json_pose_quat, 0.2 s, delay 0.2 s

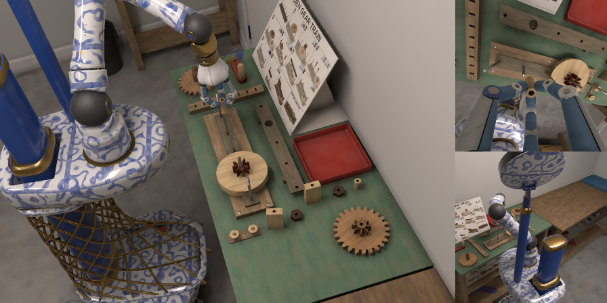R 417 30 1024, 10 -6 -99, -8 -100 5, 13, tips 0 -15 146, 13 7 145, -12 7 146. Base. Camera 488 -1097 2092, -5 66 -75, 99 -8 -13
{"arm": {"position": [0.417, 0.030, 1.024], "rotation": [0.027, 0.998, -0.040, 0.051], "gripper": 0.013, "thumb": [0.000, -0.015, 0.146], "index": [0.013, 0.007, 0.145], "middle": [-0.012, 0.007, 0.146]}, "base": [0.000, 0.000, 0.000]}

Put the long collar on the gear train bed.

{"arm": {"position": [0.413, 0.042, 1.006], "rotation": [0.025, 0.998, -0.040, 0.048], "gripper": 0.000, "thumb": [0.000, -0.003, 0.140], "index": [0.001, -0.001, 0.138], "middle": [0.002, -0.001, 0.138]}}
